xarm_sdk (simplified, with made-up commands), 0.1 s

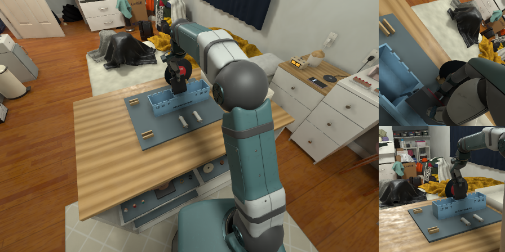R 662 202 184, -12 -18 -98, 86 47 -19, 10, tips 16 31 124, 21 57 126, 4 56 125. Base. Camera 16 170 628, 62 -3 -78, -4 -100 0
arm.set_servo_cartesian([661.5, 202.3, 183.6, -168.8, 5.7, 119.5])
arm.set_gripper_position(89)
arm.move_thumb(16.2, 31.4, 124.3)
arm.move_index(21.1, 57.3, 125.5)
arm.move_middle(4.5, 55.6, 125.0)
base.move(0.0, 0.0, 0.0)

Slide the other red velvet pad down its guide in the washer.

arm.set_servo_cartesian([661.3, 202.8, 178.2, -168.7, 5.9, 119.4])
arm.set_gripper_position(0)
arm.move_thumb(17.4, 42.6, 121.2)
arm.move_index(21.0, 48.9, 122.7)
arm.move_middle(4.7, 52.3, 123.2)
